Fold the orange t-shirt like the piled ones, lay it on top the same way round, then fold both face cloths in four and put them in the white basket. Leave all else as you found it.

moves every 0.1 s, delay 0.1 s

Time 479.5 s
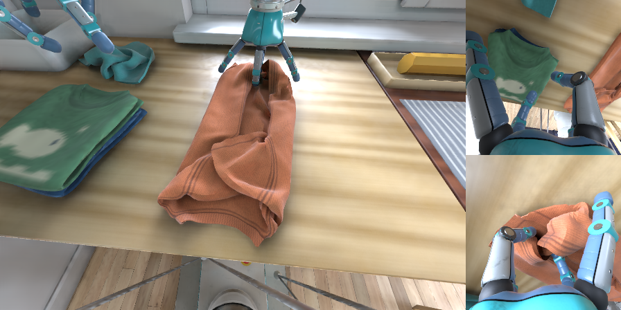C556 R516557346500600497477497403033t500476622i589500614m500522622r411500614e568490298 L445524317500600500558500581036t500525623i596500609m500476623r407500611e381455287 E500556

R500502499i503500498r497500497
hold
R500502499
Ri501500499
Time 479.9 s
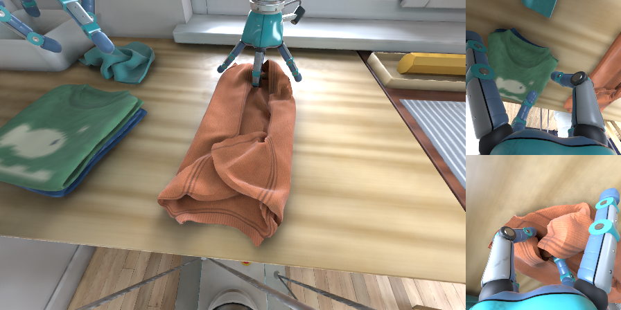C556 R516557346500600497477497403033t500476622i594500611m500523623r409500613e567491298 L445524317500600500558500581036t500525623i596500609m500476623r407500611e381455287 E500556

Rt500499501
R500501499
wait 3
Rt500502500m500496499
R500501498t500508497i497500502m500487495r497500498
Rt500516492i495500504m500476487r499500499
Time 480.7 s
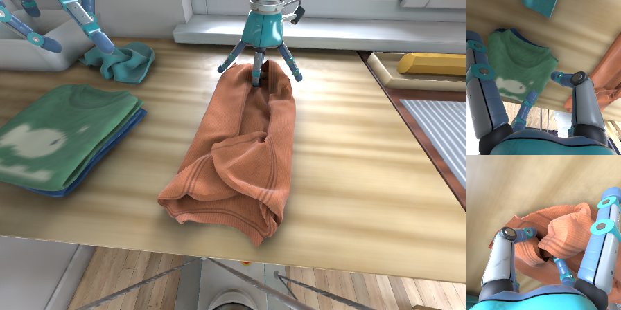C556 R516557346500600498477498403029t500478622i594500610m500521622r409500613e567491298 L445524317500600500558500581036t500525623i596500609m500476623r407500611e381456287 E500556

R500501497t500523486i495500504m500468477r502500501
Rt500520488i495500504m500474480r504500503
R500500498t500512494i494500504m500484490r505500504
R500500498t500513493i494500504m500483489r506500504
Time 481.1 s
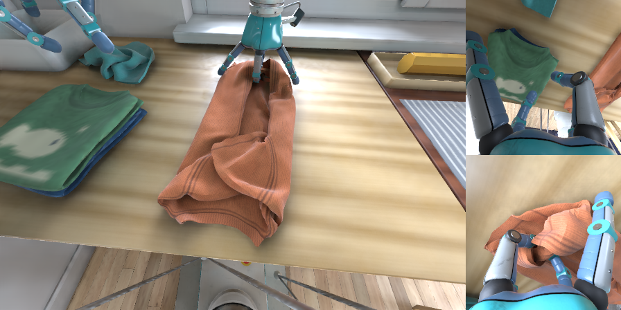C556 R516558345500600497477497403000t500491616i588500615m500503614r411500614e568491298 L445524317500600500558500581036t500525623i596500609m500476623r407500611e381455287 E500556

R500501498t500514492i494500504m500482488
R500501498t500514493i494500503m500484491
R500502497t500510496i495500503m500490496r505500503
R500503497t500509497m500492498
